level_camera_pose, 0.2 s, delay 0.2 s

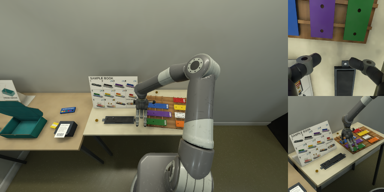R -15 822 519, 0 100 -2, -5 -2 -100, 55, tips 0 -43 171, 30 124 157, 0 35 164, -30 124 157. Base. Camera 900, 0 76 65, 100 0 0
R496706380500600498495498400055t500500500i500500500m500500500r500500500 B500500500

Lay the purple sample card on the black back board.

R510706382500600499493499400054t500503493i500500499m500501501r500500499
